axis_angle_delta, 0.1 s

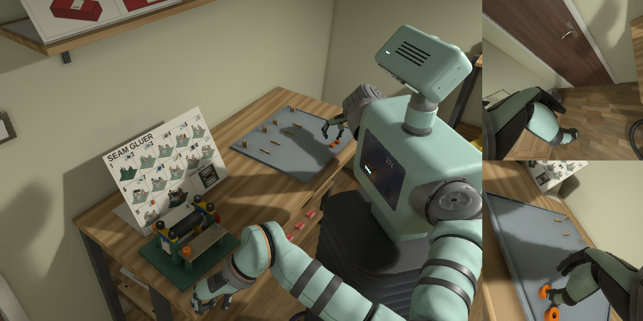R -93 -583 65, 1 0 -100, 88 -48 1, 34, tips 13 16 105, 20 62 106, 6 63 105. L 556 233 292, 0 1 -100, -100 0 0, 20, tips 13 -16 104, 12 -62 105, 5 -36 62. Base. Camera 597 663 992, -18 -77 -61, -97 23 0

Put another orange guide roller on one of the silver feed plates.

right position: -0.9 -0.4 -1.2; rotation: -0.31 0.65 -0.70 0.9; thumb: 0.1 0.0 0.0; index: 0.0 0.1 -0.1; middle: 0.0 0.0 0.0
left position: 0.0 0.0 0.0; gripper: 2.0; thumb: 0.0 0.0 0.0; index: 0.0 0.0 0.0; middle: 0.0 0.0 0.0
